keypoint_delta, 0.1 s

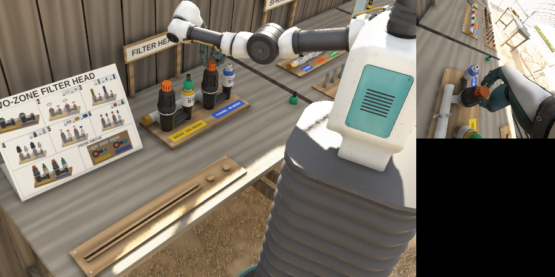R 63 773 1338, 1 100 -2, 95 -1 33, 29, tips 14 24 124, 24 67 125, 6 68 125, -10 43 56, -22 42 51. Base. Camera 987, 4 65 76, 100 -6 0

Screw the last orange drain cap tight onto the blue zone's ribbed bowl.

R500500500499500487500501514t500496500i501504500m500505500r501500500l501499501 B500500500
